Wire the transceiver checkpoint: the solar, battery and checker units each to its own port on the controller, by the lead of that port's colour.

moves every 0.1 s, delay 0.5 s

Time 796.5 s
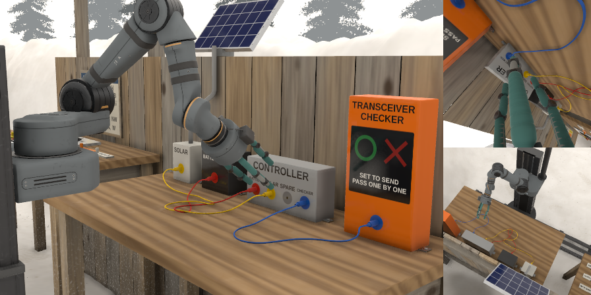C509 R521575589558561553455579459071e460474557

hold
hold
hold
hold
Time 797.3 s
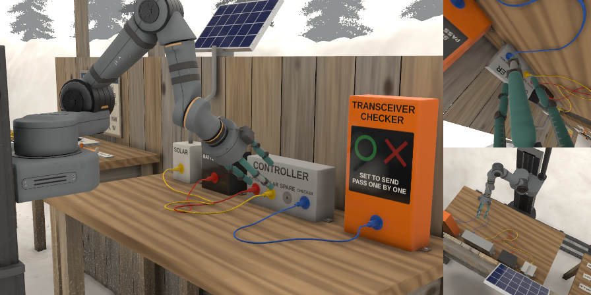C509 R521575589558561553455579459071e460474557

done
